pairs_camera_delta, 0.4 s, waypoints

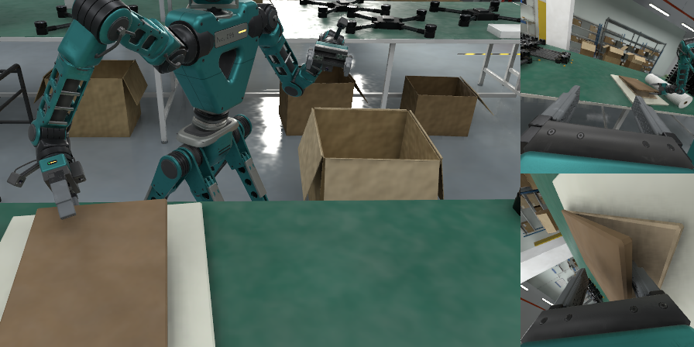R -373 90 937, 40 84 -36, -10 43 90, 72. L 186 -293 1296, -18 55 -82, -98 -21 7, 94. Camera 635, 1 -87 -50

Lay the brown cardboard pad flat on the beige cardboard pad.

R: position x=-2 y=-2 z=+9 rotation rx=+15.6 ry=-1.1 rz=+2.3 grip=+12 | L: position x=+0 y=+0 z=+0
